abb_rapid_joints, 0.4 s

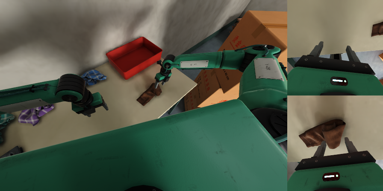R joints 76 53 -102 105 -95 64 32, 521 -245 67, -6 18 -98, 33 -93 -19, 64. L joints 76 49 -86 141 79 -93 101, 349 167 210, -1 0 -100, 15 -99 0, 79. Torso joints 709. Base. Head -14 60. Camera 119 -17 683, 48 -12 -87, -25 -97 0
T_ROB_R: MoveAbsJ [76.3,52.7,-102.3,104.9,-95.1,63.9,32.2], vmax, fine, tool0;
T_ROB_R: g_MoveTo 64.4;
T_ROB_L: MoveAbsJ [75.8,48.8,-85.9,141.4,79.4,-93.1,100.8], vmax, fine, tool0;
T_ROB_L: g_MoveTo 79.2;
Set_torso [709.5];
Set_base [0.0,0.0,0.0];
Set_head [-14.2,60.1];

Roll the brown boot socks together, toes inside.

T_ROB_R: MoveAbsJ [72.8,51.8,-103.5,100.6,-93.6,58.5,28.3], vmax, fine, tool0;
Set_base [0.0,0.2,0.0];
